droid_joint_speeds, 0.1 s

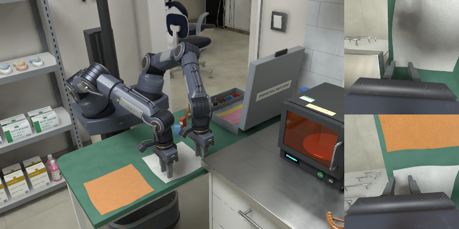R joints -6 67 11 52 -32 69 -66, 638 -96 31, 0 0 -100, -100 0 0, 35. L joints -9 69 10 50 -31 69 -64, 637 69 32, 0 0 -100, -100 0 0, 35. Torso joints 533. Base. Camera 1481 -551 804, -75 45 -48, 54 84 -6

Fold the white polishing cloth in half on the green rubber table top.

[0.02, 0.08, -0.01, -0.04, -0.01, -0.05, -0.01, 0.68, 0.01, 0.08, -0.01, -0.01, -0.01, -0.07, 0.01, 0.68, -0.001, 0.000, 0.000, 0.00]
